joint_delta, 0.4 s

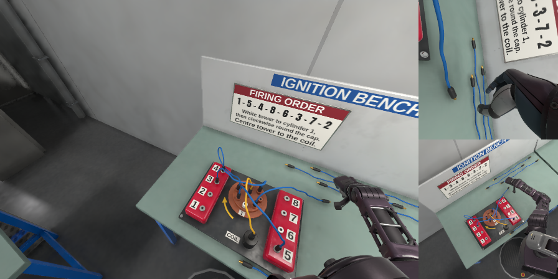R joints -21 46 27 77 34 -38 -19, 317 -623 937, -8 -47 -88, 98 -18 0, 16, tips 13 19 104, 13 59 105, 5 37 62, -8 34 55, -18 33 50. Torso joints 845. Base. Camera 130 -17 1568, 68 -15 -72, -22 -98 0

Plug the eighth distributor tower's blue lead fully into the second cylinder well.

R500501499496504502498501t500500500i500500500m500500500l500500499 B509522500
